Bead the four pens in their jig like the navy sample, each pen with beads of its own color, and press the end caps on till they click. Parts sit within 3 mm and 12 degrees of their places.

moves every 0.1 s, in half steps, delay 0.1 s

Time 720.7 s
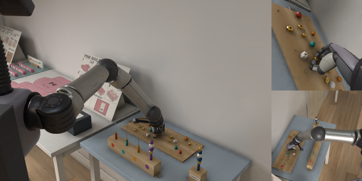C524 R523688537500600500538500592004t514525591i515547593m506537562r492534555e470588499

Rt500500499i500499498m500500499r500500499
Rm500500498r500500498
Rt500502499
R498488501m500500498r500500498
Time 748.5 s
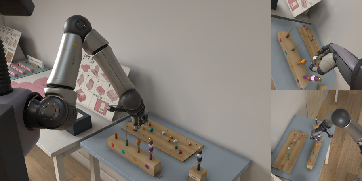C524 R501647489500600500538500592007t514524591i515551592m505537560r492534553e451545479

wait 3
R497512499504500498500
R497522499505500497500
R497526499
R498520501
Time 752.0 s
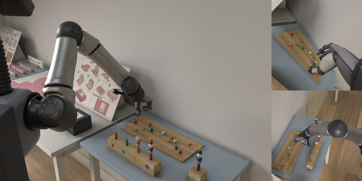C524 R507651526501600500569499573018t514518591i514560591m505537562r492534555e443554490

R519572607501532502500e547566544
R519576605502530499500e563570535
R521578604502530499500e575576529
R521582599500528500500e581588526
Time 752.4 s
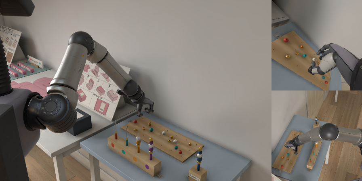C524 R510663543500600500580500560018t514518591i514560591m505537562r492534555e453565496

R525584593500526500500e577600524
R524574578500522500500e564600519
R523564558e546592515
R518544536502508499500e530566507
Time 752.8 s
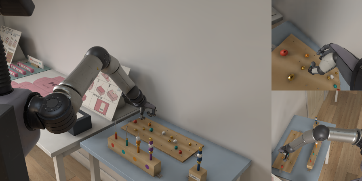C524 R514676557500600499587501549018t514518591i514560591m505537562r492534555e464580500

R512528519
R508514507
hold
R500500500
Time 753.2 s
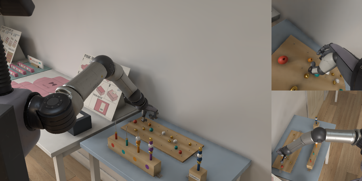C524 R516680560500600500588500548018t514518591i514560591m505537562r492534555e467586500

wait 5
R498496496
hold
hold
hold
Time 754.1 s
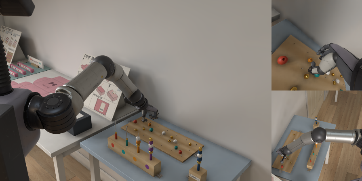C524 R516680560500600500588500548018t514518591i514560591m505537562r492534555e467586500

R499524498t500504499i500496500
R500546500t500505499i500495500
R501550497i500495500
R500532500t501503500i501495500
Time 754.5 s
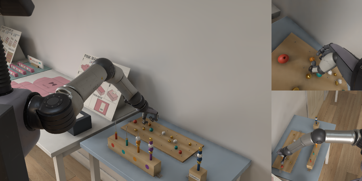C524 R516686559500600500588500548011t514522590i514556591m505537562r492534555e467590501

Ri501495500
R497502499t500502500i500495500
Rt500502500i500495500
Rt500503500i501495500
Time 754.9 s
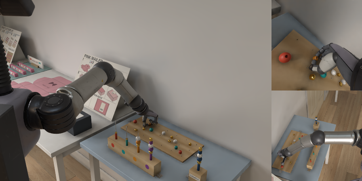C524 R516688560500600500588500548006t515525590i515550592m505537562r492534555e467592501

Rt500502500i500497500
Rt500500499i500499499r500500499
Rm500500498r500500498
hold
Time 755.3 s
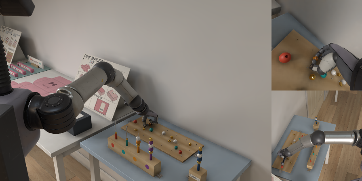C524 R516688560500600500588500548005t514525590i515549592m506537562r492534554e467592501

R499488498t500502500i500498500m500500498
R498474496r500501499
R495456485500496500500m500500499
R491442469500492500500i500498499
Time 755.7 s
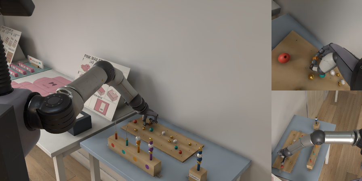C524 R516685559500600500588500548005t514525590i515549592m506537560r492534553e466589501

R484430441500482500500
R477426415500474500500
R475424394500468500500
R474426383498468501500
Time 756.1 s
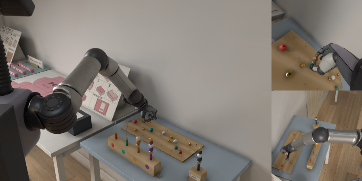C524 R513674548500600500581500559005t514525591i515549592m506537559r492535553e456575501

R474428379500466500500e409452497
R473430377500466500500e429454489
R472434375500464500500e449456483
R472436375500466500500
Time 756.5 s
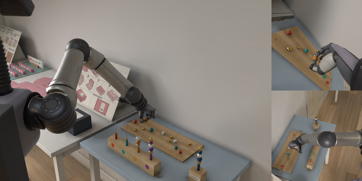C524 R509663529500600500568500573005t514525591i515549592m506537559r492535553e443568500

R470442374500464500500
R470444374498464501500
R469446372498464501500
R469450377498466501500
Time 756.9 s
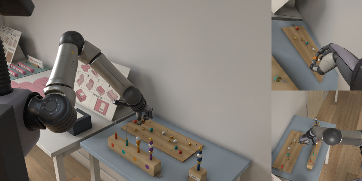C524 R505653508501600500552499585005t514525591i515549592m506537559r492535553e442559494

R471458389498470501500e521462467
R475470407500476500500e520472474
R483482435
R487492457498492501500
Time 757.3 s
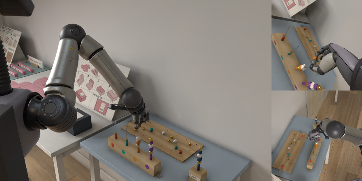C524 R502648492501600501539499592005t514525591i515549592m506537559r492535553e445554490

hold
hold
hold
R499498498500500500500
hold
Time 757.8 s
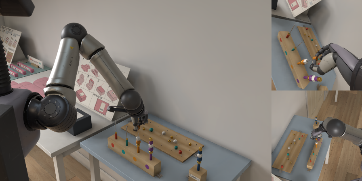C524 R501647489500600500538500592005t514525591i515549592m506537559r492535553e446553489

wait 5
R498500501
hold
hold
hold
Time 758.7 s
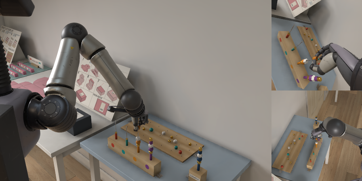C524 R501648489500600500538500592005t514525591i515549592m506537559r492535553e446553489

R496510500502500499500
R493520499
R493522499
R496518500502500499500
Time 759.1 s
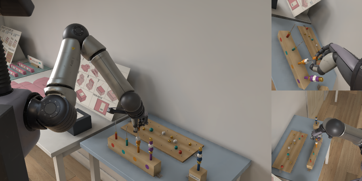C524 R501650489500600501538499592005t514525591i515549592m506537559r492535553e448554490

R497514499
R497514499
R498520501
R498526501
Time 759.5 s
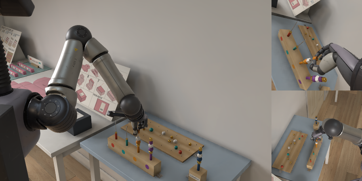C524 R501653489501600501538499592005t514525591i515549592m506537559r492535553e450556491

R498524501
R500518500
hold
hold
